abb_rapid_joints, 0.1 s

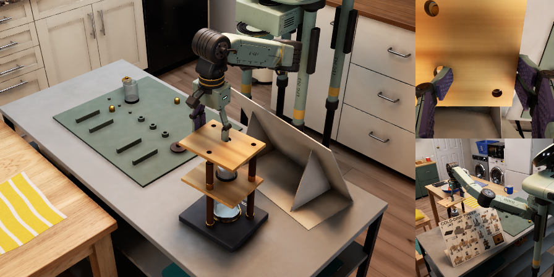R joints -62 114 77 57 76 113 -7, 735 306 1087, 0 0 -100, 11 -99 0, 76. Torso joints 614. Base. Camera 1470 1071 1828, -56 -59 -58, -72 69 -1
MoveAbsJ [-62.5,113.5,76.6,57.1,76.0,113.3,-6.6], vmax, fine, tool0;
g_MoveTo 75.8;
Set_torso [613.7];
Set_base [0.0,0.0,0.0];

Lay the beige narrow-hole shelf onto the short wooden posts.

MoveAbsJ [-63.5,112.3,76.7,59.7,76.1,112.1,-7.8], vmax, fine, tool0;
g_MoveTo 67.1;
Set_base [-0.2,0.1,0.0];
